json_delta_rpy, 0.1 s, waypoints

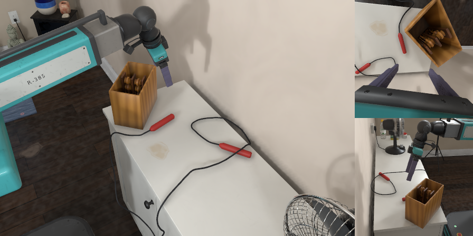R 706 120 228, 30 15 -94, 9 98 19, 105. Camera 249 -739 921, 38 62 -69, 86 -51 1

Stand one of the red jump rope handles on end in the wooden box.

{"arm": {"position": {"x": 13.8, "y": -29.1, "z": -20.9}, "rotation": {"roll": 2.1, "pitch": -7.2, "yaw": 16.2}}}
